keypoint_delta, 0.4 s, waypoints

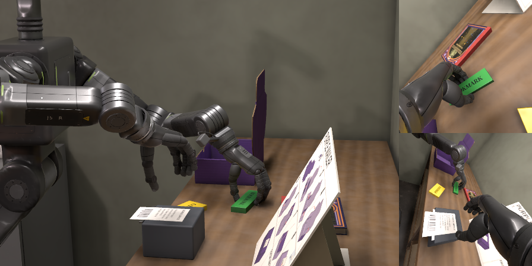R -75 381 1258, 13 98 15, 64 -20 74, 60, tips 15 9 124, 21 84 125, 4 84 126, -12 85 122, -28 87 109. L 113 533 1550, 0 100 0, -92 0 40, 38, tips 15 -19 124, 21 -72 125, 4 -72 125, -12 -71 122, -27 -72 109. Base. Camera 1398, 0 22 97, 100 2 0

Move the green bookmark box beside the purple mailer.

R500500500497501497503499504t500500500i500501500m500501500r500500500l500500500 L500500500516500493485501507t501484497i500507499m500504499r500503500l500504500
